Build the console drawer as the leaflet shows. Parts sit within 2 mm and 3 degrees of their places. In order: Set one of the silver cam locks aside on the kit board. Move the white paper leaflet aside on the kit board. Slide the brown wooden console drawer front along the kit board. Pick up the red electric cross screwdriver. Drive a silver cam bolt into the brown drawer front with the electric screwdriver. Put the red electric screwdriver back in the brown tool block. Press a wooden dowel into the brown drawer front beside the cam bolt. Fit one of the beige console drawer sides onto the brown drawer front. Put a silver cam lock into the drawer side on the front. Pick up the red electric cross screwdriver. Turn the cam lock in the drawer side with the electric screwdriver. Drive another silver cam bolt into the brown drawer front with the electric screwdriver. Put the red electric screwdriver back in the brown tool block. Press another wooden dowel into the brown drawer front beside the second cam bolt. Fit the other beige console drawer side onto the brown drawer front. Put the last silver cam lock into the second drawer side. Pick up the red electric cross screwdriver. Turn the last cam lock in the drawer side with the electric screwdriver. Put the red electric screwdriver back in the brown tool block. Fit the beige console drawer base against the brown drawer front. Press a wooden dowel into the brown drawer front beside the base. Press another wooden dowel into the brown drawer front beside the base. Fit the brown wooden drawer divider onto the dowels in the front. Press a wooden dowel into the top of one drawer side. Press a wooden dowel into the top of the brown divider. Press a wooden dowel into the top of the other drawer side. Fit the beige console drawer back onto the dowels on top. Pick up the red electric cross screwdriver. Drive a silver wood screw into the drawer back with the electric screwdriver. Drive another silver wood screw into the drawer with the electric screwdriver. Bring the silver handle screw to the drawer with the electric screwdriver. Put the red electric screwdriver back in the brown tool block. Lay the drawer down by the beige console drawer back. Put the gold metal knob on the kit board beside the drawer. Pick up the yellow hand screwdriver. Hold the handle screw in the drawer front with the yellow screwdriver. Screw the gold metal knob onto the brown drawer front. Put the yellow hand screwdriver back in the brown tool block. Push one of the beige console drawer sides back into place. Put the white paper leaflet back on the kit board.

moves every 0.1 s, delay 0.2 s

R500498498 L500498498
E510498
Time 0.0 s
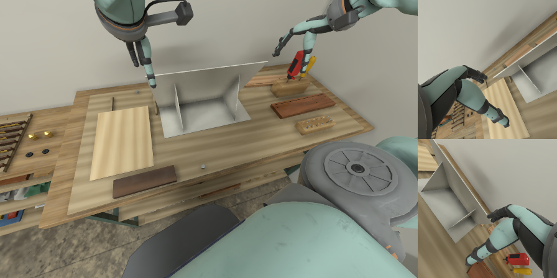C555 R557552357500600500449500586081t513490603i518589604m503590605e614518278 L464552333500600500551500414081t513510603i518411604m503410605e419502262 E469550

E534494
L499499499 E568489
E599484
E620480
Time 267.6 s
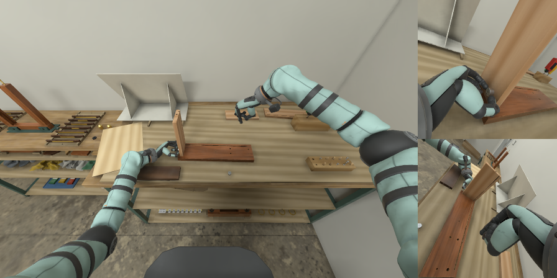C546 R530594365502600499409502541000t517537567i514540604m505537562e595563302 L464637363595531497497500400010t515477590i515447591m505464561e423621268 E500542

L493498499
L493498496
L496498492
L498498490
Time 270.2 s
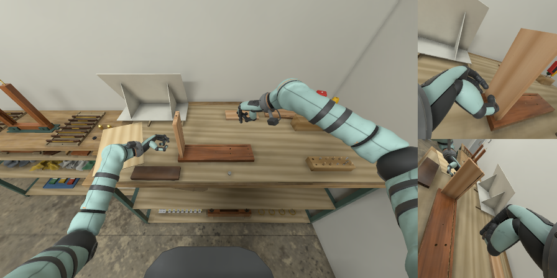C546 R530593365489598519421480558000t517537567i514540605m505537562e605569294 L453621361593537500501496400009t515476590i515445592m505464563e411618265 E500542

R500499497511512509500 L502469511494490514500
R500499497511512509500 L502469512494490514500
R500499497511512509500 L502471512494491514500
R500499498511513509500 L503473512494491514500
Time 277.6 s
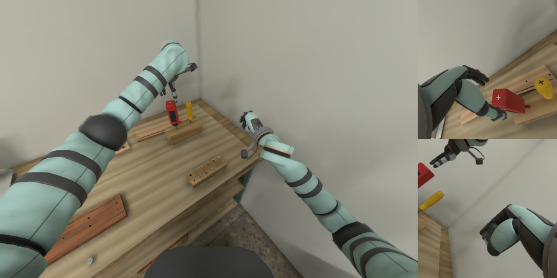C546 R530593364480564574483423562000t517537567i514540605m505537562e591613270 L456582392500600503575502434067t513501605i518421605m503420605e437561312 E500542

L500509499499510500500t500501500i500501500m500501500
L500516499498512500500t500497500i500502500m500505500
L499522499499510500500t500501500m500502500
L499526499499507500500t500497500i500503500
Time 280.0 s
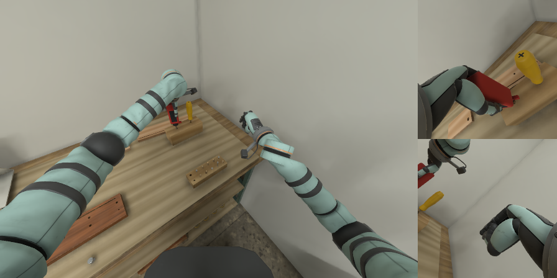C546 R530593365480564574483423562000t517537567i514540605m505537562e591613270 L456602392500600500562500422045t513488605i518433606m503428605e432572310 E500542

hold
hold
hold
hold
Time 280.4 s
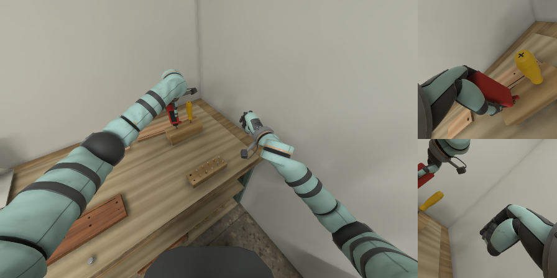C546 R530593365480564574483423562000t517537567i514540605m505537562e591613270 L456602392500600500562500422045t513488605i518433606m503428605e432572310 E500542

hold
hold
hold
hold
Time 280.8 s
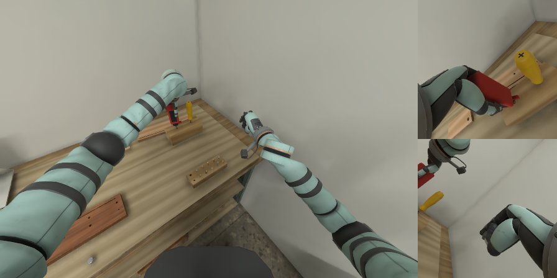C546 R530593365480564574483423562000t517537567i514540605m505537562e591613270 L456602392500600500562500422045t513488605i518433606m503428605e432572310 E500542

Lt501498500i499502500
hold
hold
hold
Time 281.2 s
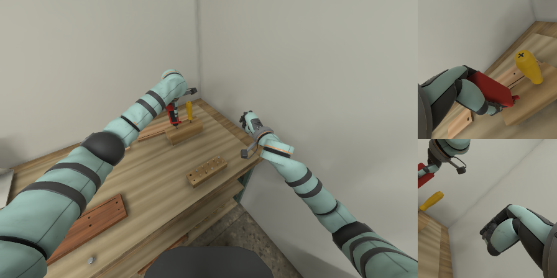C546 R530593365480564574483423562000t517537567i514540605m505537562e591613270 L456602392500600500562500422045t513488605i518433606m503428605e432572310 E500542

hold
hold
hold
hold
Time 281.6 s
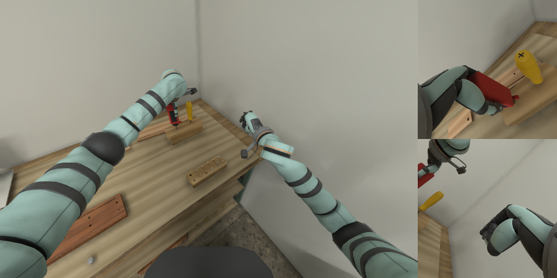C546 R530593365480564574483423562000t517537567i514540605m505537562e591613270 L456602392500600500562500422045t514489605i517433606m503428605e432572310 E500542

hold
hold
L499498498t500499500i500502500m501502500
L499495498500501500500t500499500i500501500m500501500
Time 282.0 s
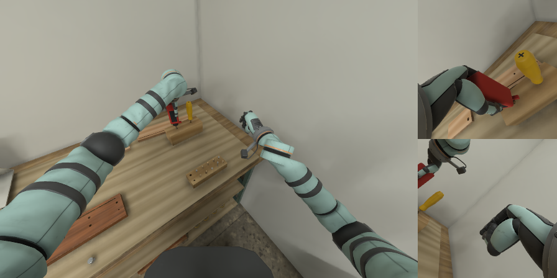C546 R530593365480564574483423562000t517537567i514540605m505537562e591613270 L456602392500600500562500422045t514489605i517433606m503428605e432572310 E500542

L500495499500507500500t500501500i500499500m500499500
L500496499500514500500t500502500i500498500m500498500
L500496498500517500500t500503500i500497500m500497500
L500497498500517499500i500497500m500499500
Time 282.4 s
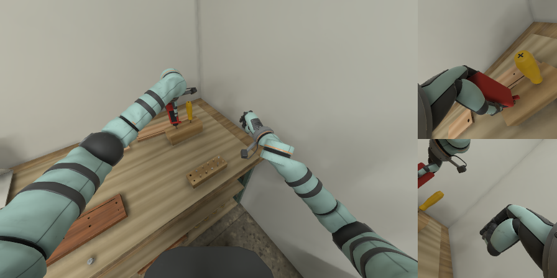C546 R530593364480564574483423562000t517537567i514540605m505537562e591613270 L456601392500600500559500419046t514489605i518432606m503428606e431572309 E500542

L499498499500514499500t500504500i500496500m500499500
L499499500500510500500t499500500i500501500m501503500
L500502500500505500500t499498500i500500499m501501500e496497500
L500505499500502500500t500493499i500504499m500502499
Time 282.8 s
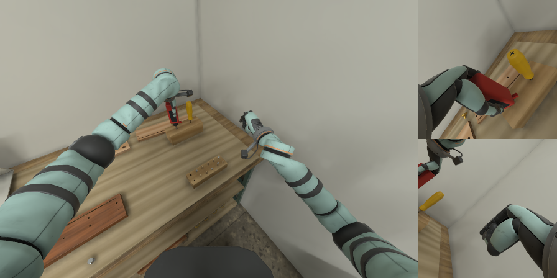C546 R530593364480564574483423562000t517537567i514540605m505537562e591613270 L456601392500600500536500407053t513492605i518428606m503426606e424573309 E500542

L500503498t500499500i500501500m500503500
L500501498t500497499i500503500
Lt500503500i500499500
Lm500501500
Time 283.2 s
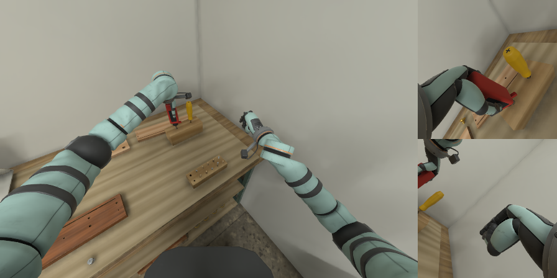C546 R530593364480564574483423562000t517537567i514540605m505537562e591613270 L456602392500600500533500406046t513488604i518431605m503428605e423573308 E500542

Lt500503500
Lt500502500
Li500503500m500503499
Lt500499500i500505500m500505499
Lt500499500m500505500
Li500505500m500499500
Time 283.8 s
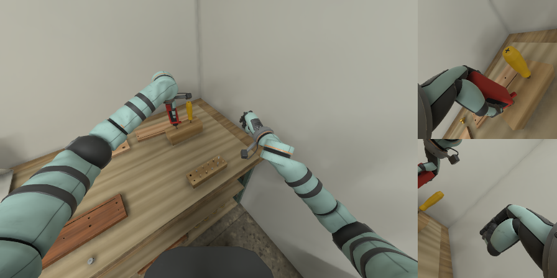C546 R530593364480564574483423562000t517537567i514540605m505537562e591613270 L456603392500600500533500406047t513491604i518432605m503431605e423573308 E500542

L499499498t500497500i500501500m500501500
Lt500492500i500503500m500502500
Lt500488499i500506499m500505499
Lt500489499i500508499m500505499
Lt500490499i500511499m500508499
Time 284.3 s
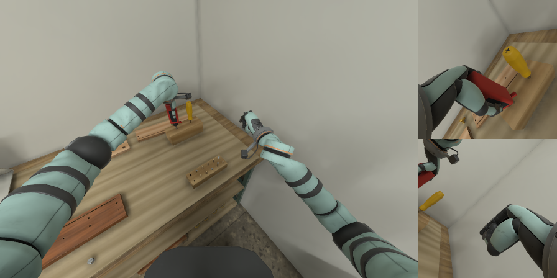C546 R530593364480564574483423562000t517537567i514540605m505537562e591613270 L456603392500600500533500406043t513489604i518434605m503432605e423574308 E500542

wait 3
L500501498
L500503498
L500505498
L499507499
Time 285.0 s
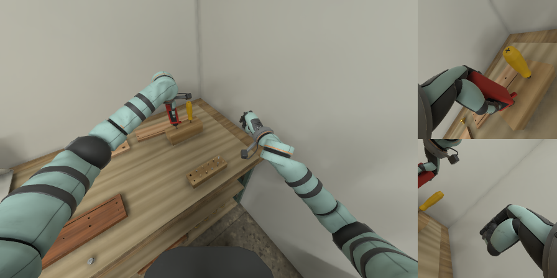C546 R530593364480564574483423562000t517537567i514540605m505537562e591613270 L456603392500600500533501406038t513485604i518436606m503433605e423574308 E500542

L499507499
hold
hold
hold
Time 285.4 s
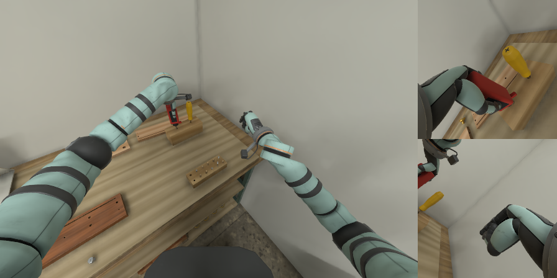C546 R530593365480564574483423562000t517537567i514540605m505537562e591613271 L456603393500600501533501406038t513485604i518436606m503433605e423574309 E500542

L499507499t502479495i499517496m500511497
Lt504463486i499527491m501516495
Lt505456479i499533487m501519493
Lt505456479i499532488m501518495
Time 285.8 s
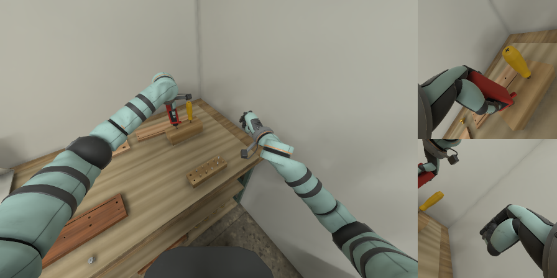C546 R530593365480564574483423562000t517537567i514540605m505537562e591613271 L456603393500600501533501406037t513485604i517436605m503434605e423574309 E500542

L499505499
L499504499
L499503499
L500501499
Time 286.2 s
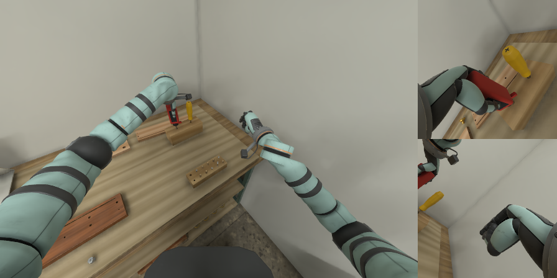C546 R530593365480564574483423562000t517537567i514540605m505537562e591613271 L456603393500600501533501406036t512483604i522437605m505433605e423574309 E500542

L500500498t507456478m498520494
L500499498
hold
Lt508456477
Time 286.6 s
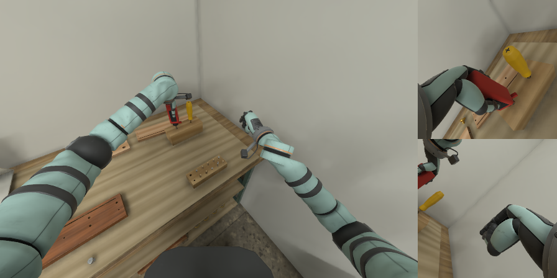C546 R530593365480564574483423562000t517537567i514540605m505537562e591613270 L456603392500600500533500406036t512483604i523437605m505433605e423574308 E500542

L500499498
hold
Lt508456478i493532487
hold
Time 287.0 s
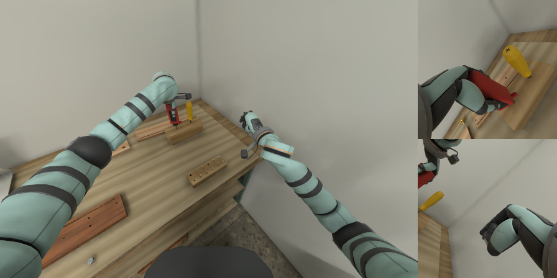C546 R530593364480564574483423562000t517537567i514540605m505537562e591613270 L456603392500600500533500406036t513484604i523437605m505433606e423574308 E500542

hold
hold
hold
hold
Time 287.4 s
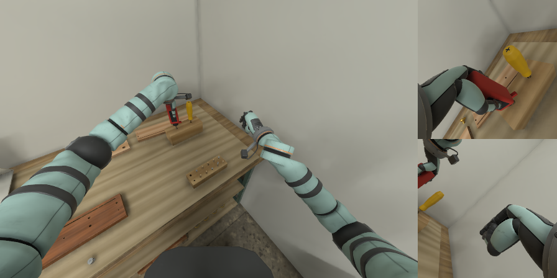C546 R530593364480564574483423562000t517537567i514540605m505537562e591613270 L456603392499600500533500406036t514484604i521437605m504434605e423574308 E500542

hold
hold
hold
hold
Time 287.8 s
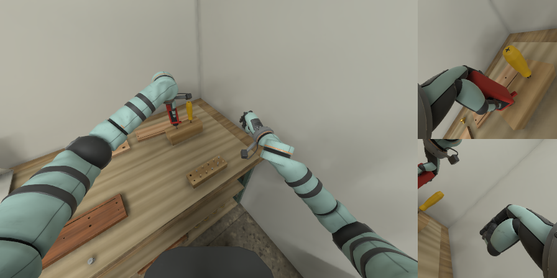C546 R530593364480564574483423562000t517537567i514540605m505537562e591613270 L456603392499600500533500406036t515484604i521437605m504434605e423574308 E500542

hold
hold
hold
hold
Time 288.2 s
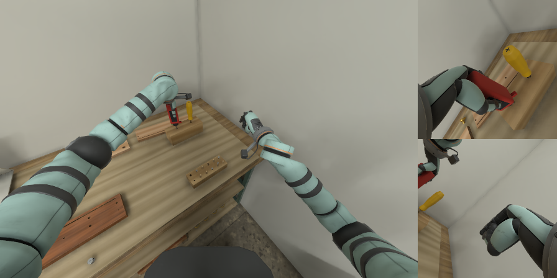C546 R530593364480564574483423562000t517537567i514540605m505537562e591613270 L456603392499600500533500406036t515484604i521437605m504434605e423574308 E500542

hold
hold
hold
hold
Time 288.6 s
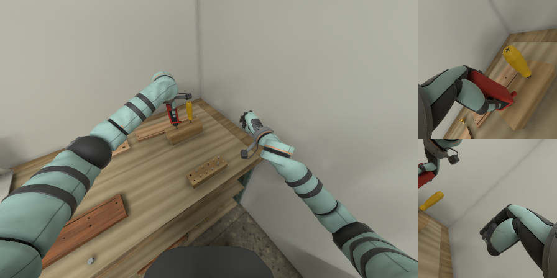C546 R530593364480564574483423562000t517537567i514540605m505537562e591613270 L456603392499600500533500406036t515484604i521437605m504434605e423574308 E500542

hold
hold
hold
hold
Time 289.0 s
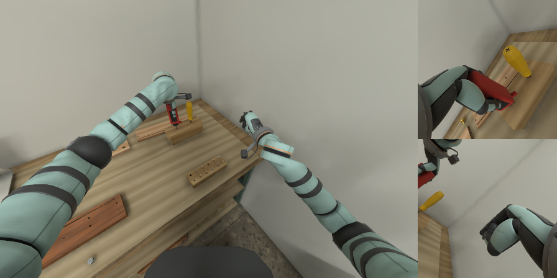C546 R530593364480564574483423562000t517537567i514540605m505537562e591613270 L456603392499600500533500406036t515484604i521437605m504434605e423574308 E500542

hold
L500487499
L500475499
L500465498
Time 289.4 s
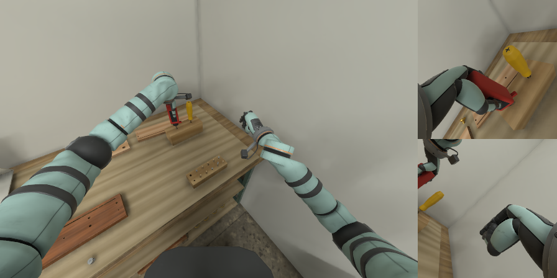C546 R530593364480564574483423562000t517537567i514540605m505537562e591613270 L456603392499600500533500406036t515484604i521437605m504434605e423574308 E500542

L501459497
L500458498
L500460498m501518493
L500466498
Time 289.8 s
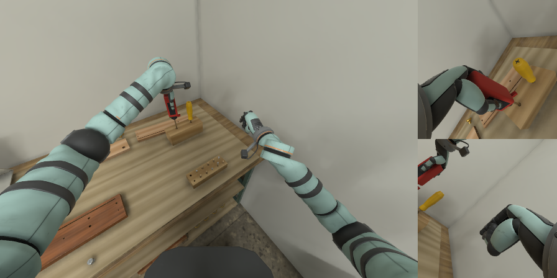C546 R530593364480564574483423562000t517537567i514540605m505537562e591613269 L456590392500600500533500406036t515484604i521437605m504435605e424568309 E500542

L500474499
L500485499
L500494498
hold
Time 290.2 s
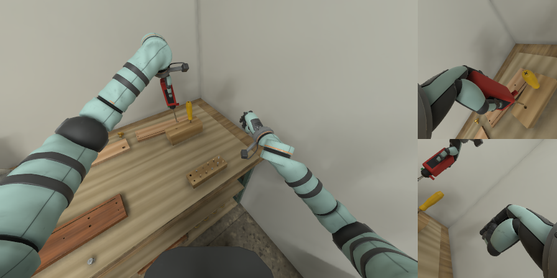C546 R530593364480564574483423562000t517537567i514540605m505537562e591613270 L456576392500600500533500406036t517484604i521437605m505435605e426560311 E500542

hold
L500497498 B499502502
B495508510
Lt503455477i496533486m499517494 B489517521
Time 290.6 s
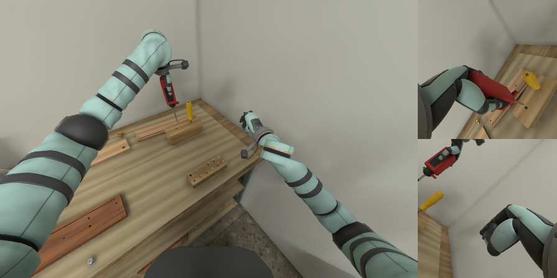C546 R530593364480564574483423562000t517537567i514540605m505537562e591613269 L456575392500600500533500406036t517484604i521437605m505435605e426560311 E500542

B482526531
B476533541
Li499532487 B472540550
B468545556
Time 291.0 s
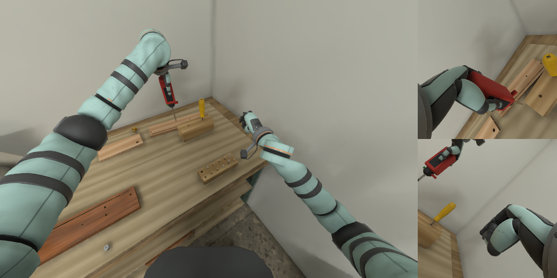C546 R529593363480564574483423562000t517537567i514540605m505537562e591613268 L455575391499600500533500406035t517484604i517436605m504435605e427560312 E500542

B465549561
B462552565
Lt502456477 B461554568
B461553567
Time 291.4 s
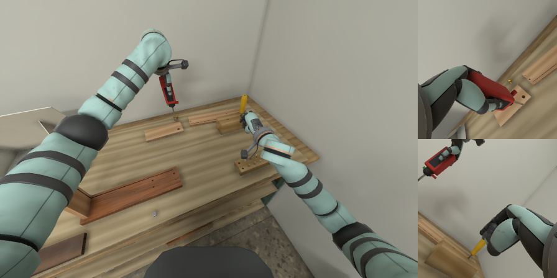C546 R530593364480564574483423562000t517537567i514540605m505537562e595613268 L456575392500600500533500406035t517484604i518436605m504435605e431560314 E500542

B462552565
B465549561
B468544556
Lt502456478m501517494 B472538549
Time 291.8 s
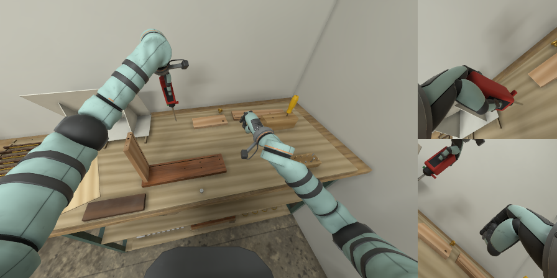C546 R530593364480564574483423562000t518537567i514540605m505537562e592613270 L456575392500600500533500406035t516484604i518436605m504435605e428560311 E500542

B477532540
B483524530
B489516520
B496508509
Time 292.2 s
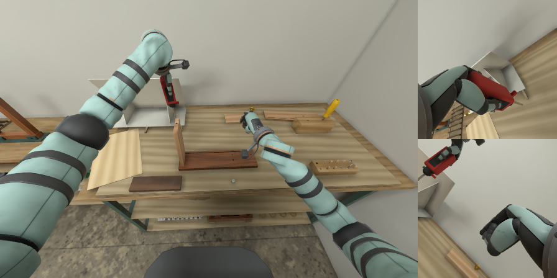C546 R531593365480564574483423562000t517537567i514540605m505537562e593613270 L457575392500600500533500406035t516484604i518436605m505435605e428560312 E500542

hold
hold
hold
hold
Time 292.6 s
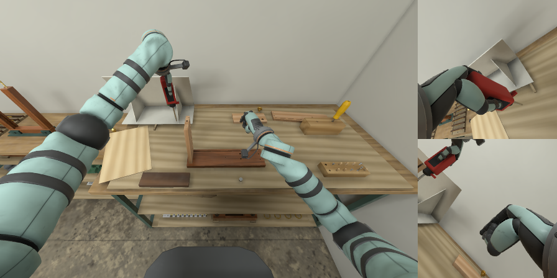C546 R530593364480564574483424562000t517537567i514540605m505537562e591613269 L456576392500600500533500406035t515484604i518436605m505435605e427560311 E500542

L497496495t502456478
hold
hold
hold
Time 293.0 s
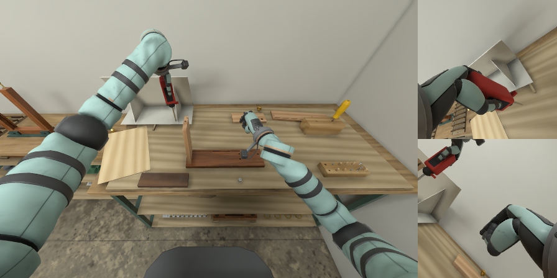C546 R530593364480564574483423562000t517537567i514540605m505537562e591613270 L456575392500600500533500406035t515484604i518436605m505435605e426560311 E500542

hold
R491504496496500506500 L493505491499499493500
R481510492492499512500 L486513483498498486500
R476512491490499515500 L481517481498497482500
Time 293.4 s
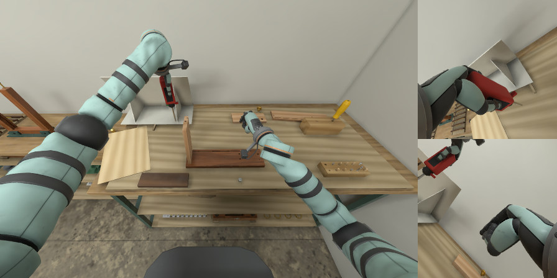C546 R528594364478565572486424564000t517537567i514540605m505537562e589614269 L455577391504600499533498406036t514484604i518436605m505435605e423562310 E500542

R476513492489499516500 L480518481498497481500
R478514492489499515500 L481519481497497481500
R479514492489498515500 L483520481497497482500
R479514492490498516500 L483519481497497482500
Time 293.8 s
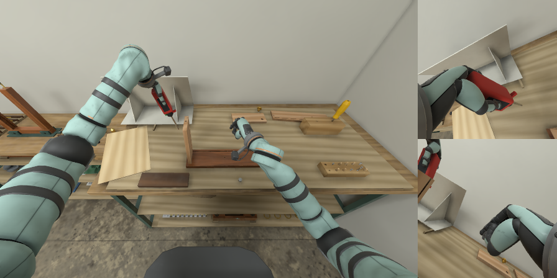C546 R518601360461569561501434575000t517537567i514540605m505537562e580620267 L449585383531595497535485407036t514484604i518436605m505435605e411574304 E500542

R479514492490499516500 L483519481497497481500
R478514492489499515500 L483519481498497481500
R478514492489499515500e485505495 L482520481498497482500
R478514492490499515500e493502498 L483520481497497482500
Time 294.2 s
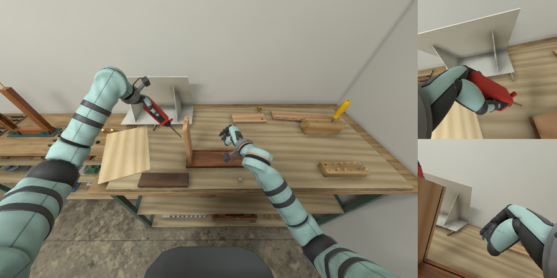C546 R509607357445567550512447584000t518537567i514540605m505537562e573623264 L443593376553584495534474410036t513484604i518436605m505435605e403583296 E500542

R479515492490499516500e495501499 L484520481497497482500
R479515492489498516500e497500500 L485520481497497482500
R480514492490498515500e500499503 L485520481498497482500
R481515493492499511500e500499504 L485520481498497482500
